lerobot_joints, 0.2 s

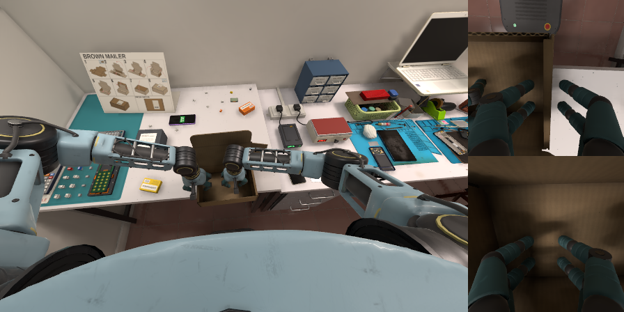R joints 47 21 -87 92 49 -80 -17, 367 -27 818, 0 0 -100, -2 100 0, 34, tips 18 -25 131, 19 25 131, -19 25 131, -19 -25 131. L joints 83 34 -124 112 67 -58 -2, 349 121 853, 0 0 -100, -3 100 0, 34, tips 19 26 131, 19 -24 130, -19 -25 130, -19 26 131. Torso joints 802. Base. Camera 117 -6 1485, 50 -4 -87, -8 -100 0
{"right_j1.pos": 46.7, "right_j2.pos": 20.7, "right_j3.pos": -86.7, "right_j4.pos": 92.4, "right_j5.pos": 48.5, "right_j6.pos": -79.8, "right_j7.pos": -16.9, "right_grip.pos": 30, "right_thumb_x.pos": 18.3, "right_thumb_y.pos": -24.7, "right_thumb_z.pos": 130.9, "right_index_x.pos": 18.6, "right_index_y.pos": 25.1, "right_index_z.pos": 131.2, "right_middle_x.pos": -18.6, "right_middle_y.pos": 25.3, "right_middle_z.pos": 131.4, "right_ring_x.pos": -18.6, "right_ring_y.pos": -24.9, "right_ring_z.pos": 131.2, "left_j1.pos": 82.6, "left_j2.pos": 34.4, "left_j3.pos": -124.0, "left_j4.pos": 112.2, "left_j5.pos": 66.9, "left_j6.pos": -57.9, "left_j7.pos": -1.7, "left_grip.pos": 31, "left_thumb_x.pos": 18.7, "left_thumb_y.pos": 26.1, "left_thumb_z.pos": 130.6, "left_index_x.pos": 18.6, "left_index_y.pos": -24.4, "left_index_z.pos": 130.3, "left_middle_x.pos": -18.6, "left_middle_y.pos": -24.6, "left_middle_z.pos": 130.3, "left_ring_x.pos": -18.6, "left_ring_y.pos": 25.9, "left_ring_z.pos": 130.8, "t1.pos": 802.2, "forward.pos": 0.0, "left.pos": 0.0, "turn_left.pos": 0.0}

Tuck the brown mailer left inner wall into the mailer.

{"right_j1.pos": 46.2, "right_j2.pos": 20.4, "right_j3.pos": -87.1, "right_j4.pos": 91.0, "right_j5.pos": 48.3, "right_j6.pos": -78.9, "right_j7.pos": -17.3, "right_grip.pos": 37, "right_thumb_x.pos": 18.4, "right_thumb_y.pos": -26.5, "right_thumb_z.pos": 131.2, "right_index_x.pos": 18.6, "right_index_y.pos": 30.9, "right_index_z.pos": 132.2, "right_middle_x.pos": -18.6, "right_middle_y.pos": 26.7, "right_middle_z.pos": 132.0, "right_ring_x.pos": -18.6, "right_ring_y.pos": -22.7, "right_ring_z.pos": 131.4, "left_j1.pos": 87.6, "left_j2.pos": 38.4, "left_j3.pos": -122.2, "left_j4.pos": 117.6, "left_j5.pos": 71.1, "left_j6.pos": -61.4, "left_j7.pos": -3.6, "left_grip.pos": 30, "left_thumb_x.pos": 18.7, "left_thumb_y.pos": 25.2, "left_thumb_z.pos": 130.7, "left_index_x.pos": 18.6, "left_index_y.pos": -24.7, "left_index_z.pos": 130.3, "left_middle_x.pos": -18.6, "left_middle_y.pos": -24.9, "left_middle_z.pos": 130.3, "left_ring_x.pos": -18.6, "left_ring_y.pos": 25.5, "left_ring_z.pos": 130.9, "t1.pos": 801.7, "forward.pos": 0.0, "left.pos": 0.1, "turn_left.pos": 0.0}
